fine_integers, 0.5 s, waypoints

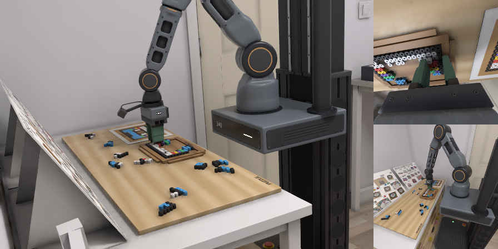R 381 -116 827, 0 0 -100, 1 -100 0, 29. Base. Camera 832 1145 1208, -40 -88 -25, -90 43 -8
38132,-11605,82741,31413,220,20,2890,0,0,0

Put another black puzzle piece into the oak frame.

38097,-11560,81996,31436,219,-54,4390,1,-1,0
